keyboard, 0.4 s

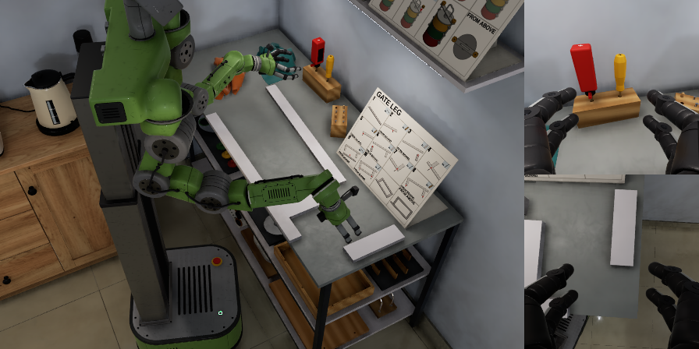R 233 1302 1007, 32 93 20, 53 0 -85, 89, tips 19 -53 147, 18 52 147, -18 53 147, -18 -53 146. L 111 1283 1813, 91 27 33, 32 8 -94, 85, tips 18 50 147, 18 -51 146, -18 -51 146, -18 50 147. Base. Camera 1463, -1 73 68, 100 1 0

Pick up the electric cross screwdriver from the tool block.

L> d37 f7 w52 k3 q7 l2
